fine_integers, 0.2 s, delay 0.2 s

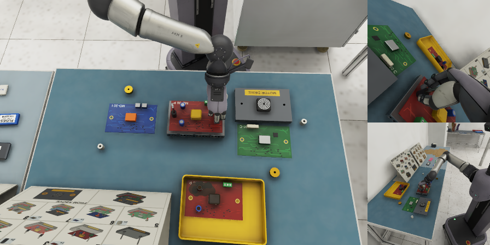R 476 -265 62, 0 0 -100, 86 -52 0, 9, tips 13 27 105, 20 49 106, 5 49 106, -9 36 47. Base. Camera 711 -471 775, -34 13 -93, 47 88 -5
47578,-26500,6199,27350,15427,-1,926,1277,2745,10476,2037,4920,10569,529,4942,10555,-854,3592,4683,0,0,0

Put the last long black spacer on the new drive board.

47605,-26582,6226,27354,15428,-15,2844,1273,1594,10469,1991,6260,10560,527,6288,10543,-854,3492,4983,4,5,0
